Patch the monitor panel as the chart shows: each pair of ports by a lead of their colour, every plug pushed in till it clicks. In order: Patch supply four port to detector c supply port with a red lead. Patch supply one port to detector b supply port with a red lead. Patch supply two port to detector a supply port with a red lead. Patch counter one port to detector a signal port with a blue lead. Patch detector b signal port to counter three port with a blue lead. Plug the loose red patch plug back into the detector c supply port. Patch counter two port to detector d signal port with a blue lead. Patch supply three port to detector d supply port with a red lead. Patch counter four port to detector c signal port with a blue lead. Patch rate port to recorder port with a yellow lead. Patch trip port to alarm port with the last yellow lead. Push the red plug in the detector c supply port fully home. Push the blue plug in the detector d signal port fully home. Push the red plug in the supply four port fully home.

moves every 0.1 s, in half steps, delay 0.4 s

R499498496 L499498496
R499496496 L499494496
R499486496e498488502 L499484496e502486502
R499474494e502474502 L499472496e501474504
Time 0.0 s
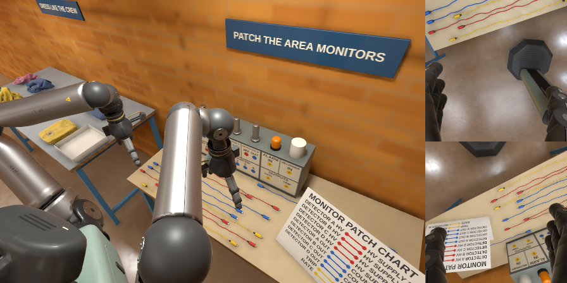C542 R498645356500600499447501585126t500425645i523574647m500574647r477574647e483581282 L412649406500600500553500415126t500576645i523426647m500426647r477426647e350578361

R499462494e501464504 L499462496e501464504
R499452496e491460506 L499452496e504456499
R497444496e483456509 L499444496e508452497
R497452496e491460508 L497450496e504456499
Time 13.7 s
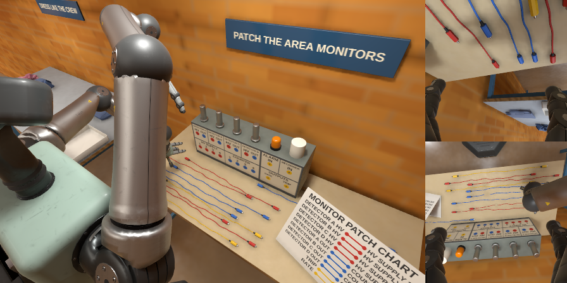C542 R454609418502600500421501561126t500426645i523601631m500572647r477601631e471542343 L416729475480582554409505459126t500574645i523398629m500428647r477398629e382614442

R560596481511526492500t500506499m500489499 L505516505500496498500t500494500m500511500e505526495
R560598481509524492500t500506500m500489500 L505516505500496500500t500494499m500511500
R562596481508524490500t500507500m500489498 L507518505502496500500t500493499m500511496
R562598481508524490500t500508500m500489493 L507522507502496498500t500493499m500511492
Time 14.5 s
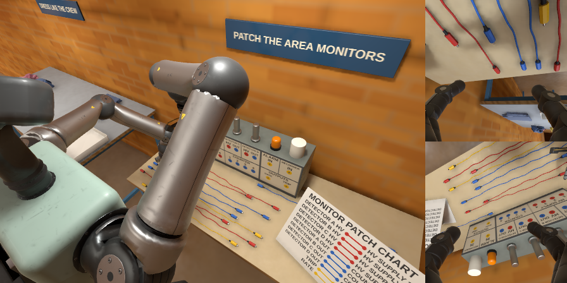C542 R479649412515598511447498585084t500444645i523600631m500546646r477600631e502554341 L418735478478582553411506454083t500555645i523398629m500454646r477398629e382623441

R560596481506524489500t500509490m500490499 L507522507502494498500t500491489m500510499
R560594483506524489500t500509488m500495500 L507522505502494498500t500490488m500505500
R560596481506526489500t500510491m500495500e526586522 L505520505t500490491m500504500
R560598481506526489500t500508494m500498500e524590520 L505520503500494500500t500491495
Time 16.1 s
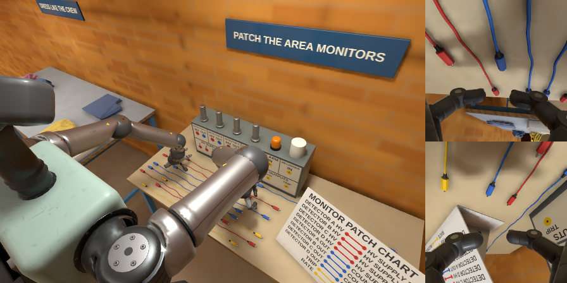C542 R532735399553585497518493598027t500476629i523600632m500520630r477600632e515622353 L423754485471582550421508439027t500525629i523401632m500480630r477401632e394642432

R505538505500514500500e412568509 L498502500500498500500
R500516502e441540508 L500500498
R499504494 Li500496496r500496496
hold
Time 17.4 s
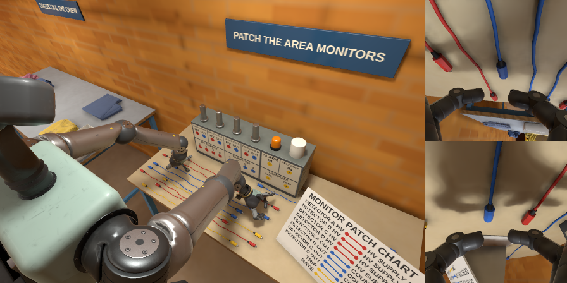C542 R542758400555582483541492591027t500477629i523600632m500521631r477600632e493651356 L423758485469582549423509436027t500523629i523402633m500479631r477402633e398645428

R499498494 L499500496
R495508497502496500500 L503510495498502502500
R491520497502492500500 L507522493497504505500i500496496r500496496
R491526497500492500500 L509528492497504507500
R494526499500494500500e445538497 L509528492497504505500
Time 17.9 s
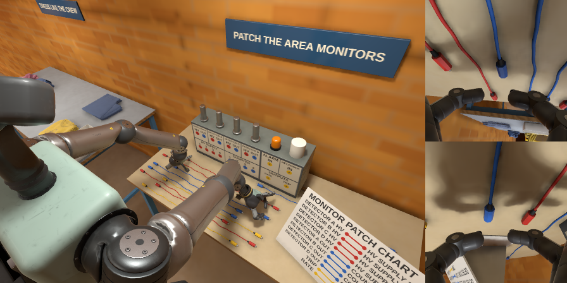C542 R542758400555582483541492591027t500477629i523600632m500521631r477600632e493651356 L423758486469582549423509436027t500523629i523402633m500479631r477402633e398645428

R492522503502494500500 L505524495
R498518490 L500520498i500496496r500496496
R498514488500500500500 L503516495i500495496e527534445
R500510490e507504493 L496512490e524528451
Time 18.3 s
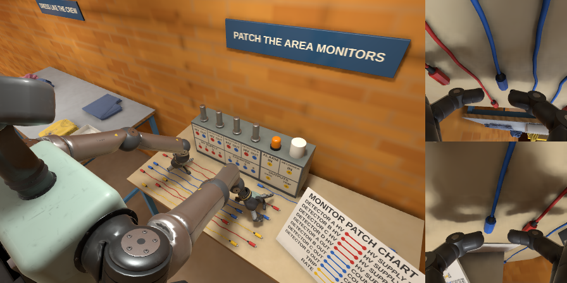C542 R541763401556582486536491593027t500477629i523600632m500521631r477600632e489654356 L425763485467582547422504438027t500523629i523402633m500479631r477402633e403650423

R499506496e511498494 L492510489i500497497e517518460
Ri500502498e507500495 L492504489i500498498r500496496e508506478
Li500498498
Rt500500501i500503497 L494502489
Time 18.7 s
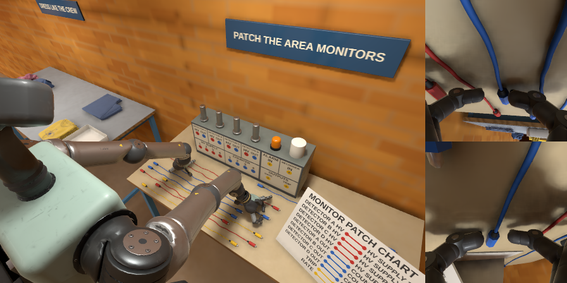C542 R540767400556582487535491593027t500477629i523600631m500521631r477600632e482659355 L426767486468582548422505438027t500523629i523398630m500479631r477402634e409658413

R499502496500500500500 Li500498498
Li500499499
Rt500501502i500504496 Lt500501502r500496497
Lt500502502i500502501
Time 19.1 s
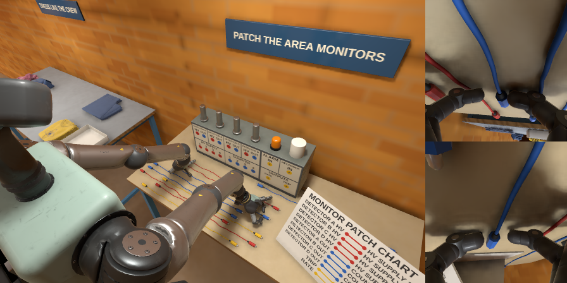C542 R540768400556582487535491593026t500477628i523600631m500521631r477600632e483659354 L425768486468582548422506438026t500522628i523395627m500479631r477403634e411661408

Ri500503497m500498500r500503497 Lt500501502i500505504m500502500r500495495
R499504496t500504501i500502498m500495500 L496506489498502502500t500497501m500505500e491498508
R499506496i500501499m500495500 L496510489t500496501e482496513
Rt500504501m500495500 Lm500505500e488500510
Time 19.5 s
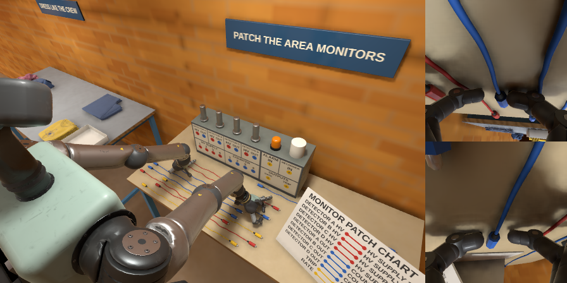C542 R540768400556582486535491593026t500477628i523601630m500521631r477600632e483659354 L425768486468582548421505438025t500521628i523393625m500479631r477402633e411661408

Rm500495500e507502493 L496510490m500505500
Rt500503501m500495500 Lm500505500e499504494
Rt500503501m500495500 Lt500497501m500505500
Rt500504501m500495500 Lt500496501m500505500
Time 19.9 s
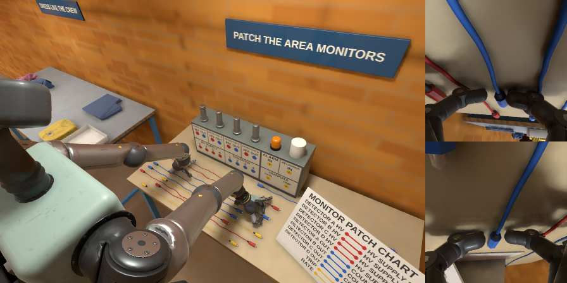C542 R540768400556582486535491593020t500479628i523601630m500517631r477599632e483659354 L425768485468581548421505438020t500520628i523394626m500483631r477402633e410660410

Rt500504501m500495500 Lm500505500
R500506502t500504501m500499500 Lt500496501m500505500
Rt500500501m500499499 Lt500496501m500505500
Rt500502499m500496497r500503498 Lt500498500m500503498r500496496
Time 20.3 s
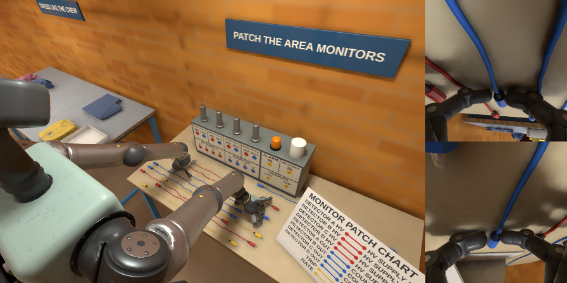C542 R540768399556582486535491593013t500481628i523601630m500511631r477599632e484659354 L425768485468582548421505439014t500520628i523394626m500488631r477402633e409660411

Rt500503499i500497502m500493496r500499500 Lt500496499i500505505m500506496r500498498
Rt500505498i500494505m500491495r500496503 Lt500493498i500509508m500509494r500502501
Ri500491507m500492496r500494505 Li500510509r500504503
Rt500507497m500489494r500494505 Lt500491497m500511493r500504503
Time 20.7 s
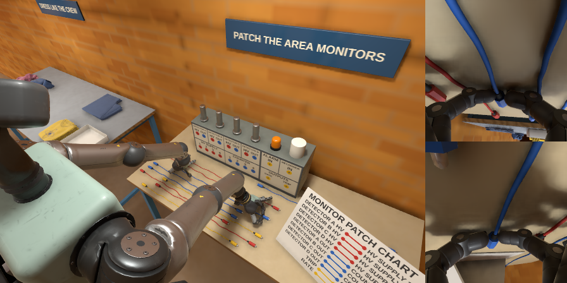C542 R540768400556582486535491593010t500482629i523601630m500510631r477599632e484659354 L425768485468582548421505438009t500519628i523394626m500492632r477402633e409660411

Rt500513493m500481487r500493505 Lt500486494i500510509m500519486
Rt500519489i500493505m500473478r500496503 Lt500480489i500510509m500527477
Ri500493505r500496503 Lr500499500
R499504494t500520488i500493506m500472477r500495503 L496508490
